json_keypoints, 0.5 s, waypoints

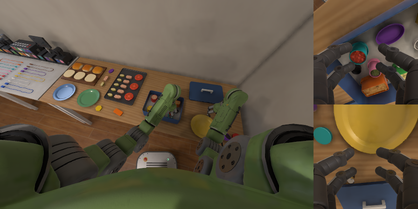R 415 -417 116, 6 -1 -100, 29 96 0, 34, tips 19 -25 146, 18 25 146, -18 24 146, -18 -24 146. L 441 -88 110, 0 -1 -100, 73 69 -1, 41, tips 19 27 146, 18 -30 147, -18 -27 146, -18 26 147. Base. Head 0 60. Camera 99 -3 820, 49 0 -87, 0 -100 0
{"right": {"points": [408.4, -415.7, 235.6, 407.2, -443.2, 115.7, 422.9, -391.5, 115.8], "thumb": [18.8, -25.3, 146.2], "index": [18.4, 24.7, 146.0], "middle": [-18.4, 24.2, 146.2], "ring": [-18.4, -24.5, 145.8]}, "left": {"points": [440.5, -86.8, 230.3, 462.8, -67.2, 110.1, 418.7, -109.1, 110.5], "thumb": [18.9, 26.9, 146.2], "index": [18.4, -29.9, 146.5], "middle": [-18.4, -26.5, 146.0], "ring": [-18.4, 26.4, 146.9]}, "base": [0.0, 0.0, 0.000], "head": [0.001, 1.052]}

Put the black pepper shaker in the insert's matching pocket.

{"right": {"points": [472.4, -484.0, 219.2, 497.3, -510.0, 101.5, 494.8, -455.8, 101.5], "thumb": [18.8, -25.3, 147.2], "index": [18.4, 26.0, 146.4], "middle": [-18.4, 26.0, 146.6], "ring": [-18.4, -26.0, 146.1]}, "left": {"points": [436.0, 38.4, 239.2, 455.1, 56.8, 119.2, 416.7, 20.5, 119.1], "thumb": [18.9, 23.3, 145.9], "index": [18.4, -24.4, 145.6], "middle": [-18.4, -24.8, 146.1], "ring": [-18.4, 22.9, 145.4]}}
